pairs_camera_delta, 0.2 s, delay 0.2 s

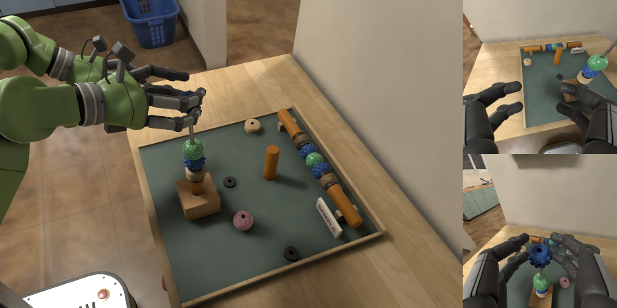R -73 -99 602, 76 -19 62, 58 62 -53, 33, tips 18 -24 146, 18 25 147, -18 27 147, -18 -28 147. L -193 -119 774, 78 30 55, 16 75 -64, 53, tips 18 34 134, 18 -35 134, -18 -34 134, -18 34 134. Base. Camera 731, 1 -65 -76

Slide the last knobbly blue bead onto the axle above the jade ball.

R: position x=-1 y=+6 z=+6 thumb thumb_x=+0 thumb_y=+0 thumb_z=+0 index index_x=+0 index_y=+0 index_z=+0 middle middle_x=+0 middle_y=-30 middle_z=-11 ring ring_x=+0 ring_y=+31 ring_z=-12 | L: position x=+0 y=+0 z=+0 grip=+1 thumb thumb_x=+0 thumb_y=+0 thumb_z=+0 index index_x=+0 index_y=+0 index_z=+0 middle middle_x=+0 middle_y=+0 middle_z=+0 ring ring_x=+0 ring_y=+0 ring_z=+0
